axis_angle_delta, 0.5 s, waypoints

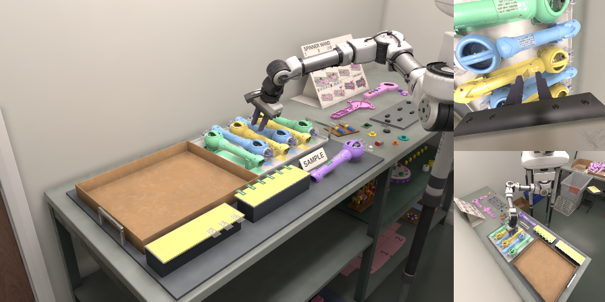R 682 -362 102, 25 -27 -93, 64 -68 37, 26. Base. Camera 780 923 663, 1 -89 -46, -100 -1 0

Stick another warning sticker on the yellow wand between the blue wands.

position: -0.1 0.1 -0.9; rotation: 0.72 0.69 0.00 9.7
base: 0.0 0.0 0.0
